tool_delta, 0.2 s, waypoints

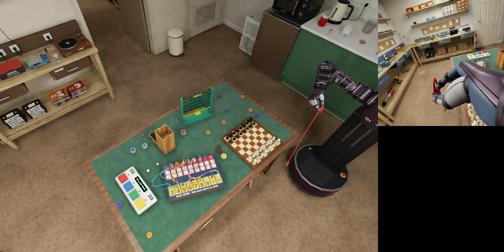R 739 917 784, 28 57 -77, -94 0 -35, 2, tips 11 28 104, 16 47 106, 6 38 53, -8 36 47, -18 35 42. Base. Camera 1472, 0 81 59, 100 0 0

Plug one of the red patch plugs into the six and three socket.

R498504501500500500499t503513496i501486494m500499500r500500500l500500500
